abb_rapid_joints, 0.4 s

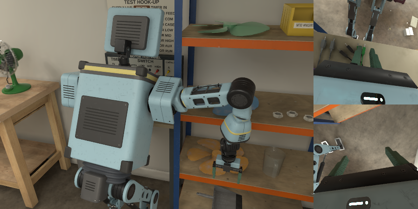R joints 50 115 -97 125 -126 19 -146, 103 -545 713, 0 -1 -100, 0 -100 1, 110. L joints 106 23 -83 93 119 -103 -101, 376 67 895, -67 -4 -74, -5 100 0, 24. Torso joints 381. Base. Camera -915 -597 1611, 83 34 -44, 37 -93 -3
T_ROB_R: MoveAbsJ [50.0,115.4,-96.8,125.0,-125.8,18.7,-146.2], vmax, fine, tool0;
T_ROB_R: g_MoveTo 110.0;
T_ROB_L: MoveAbsJ [105.7,22.5,-82.9,93.2,118.9,-103.4,-101.4], vmax, fine, tool0;
T_ROB_L: g_MoveTo 23.7;
Set_torso [380.9];
Set_base [0.0,0.0,0.0];

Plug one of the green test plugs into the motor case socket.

T_ROB_R: MoveAbsJ [50.0,115.3,-96.8,125.0,-125.9,18.7,-146.1], vmax, fine, tool0;
T_ROB_L: MoveAbsJ [102.6,23.6,-85.9,96.5,115.9,-99.6,-101.5], vmax, fine, tool0;
